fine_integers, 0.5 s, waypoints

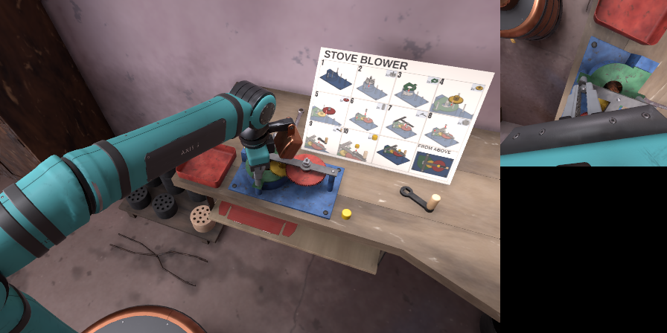R 631 -22 903, 0 0 -100, 63 77 0, 12. Camera 235 -382 1583, 45 44 -77, 63 -78 -7
63103,-2173,90275,-10569,-29560,61,1179

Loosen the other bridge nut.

63076,-2214,90267,9155,-30048,28,0
